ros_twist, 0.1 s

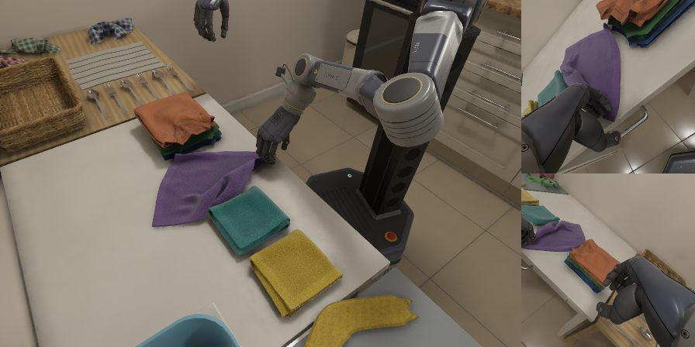R 492 -210 992, 3 19 -98, 81 57 14, 31, tips 15 24 124, 21 70 125, 4 70 125, -12 70 121, -28 72 109. L 418 126 800, -13 -3 -99, -97 -22 14, 38, tips 15 -19 124, 21 -73 125, 4 -72 124, -13 -74 122, -27 -77 109. Base. Camera 651 783 1415, -20 -67 -71, -96 28 0

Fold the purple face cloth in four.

right_twist: {linear: {x: -0.004, y: 0.002, z: 0.002}, angular: {x: 0.00, y: 0.00, z: 0.00}}
right_gripper: {position: 0.031}
right_thumb: {thumb_x: 0.000, thumb_y: 0.000, thumb_z: 0.000}
right_index: {index_x: 0.000, index_y: 0.000, index_z: 0.000}
right_middle: {middle_x: 0.000, middle_y: 0.000, middle_z: 0.000}
right_ring: {ring_x: 0.000, ring_y: 0.000, ring_z: 0.000}
right_little: {little_x: 0.000, little_y: 0.000, little_z: 0.000}
left_twist: {linear: {x: -0.003, y: 0.001, z: 0.001}, angular: {x: 0.00, y: 0.00, z: 0.00}}
left_gripper: {position: 0.041}
left_thumb: {thumb_x: 0.000, thumb_y: 0.000, thumb_z: 0.000}
left_index: {index_x: 0.000, index_y: 0.000, index_z: 0.000}
left_middle: {middle_x: -0.001, middle_y: -0.012, middle_z: 0.006}
left_ring: {ring_x: 0.000, ring_y: 0.000, ring_z: 0.000}
left_little: {little_x: 0.000, little_y: 0.000, little_z: 0.000}
cmd_vel: {linear: {x: 0.000, y: 0.000}, angular: {z: 0.00}}
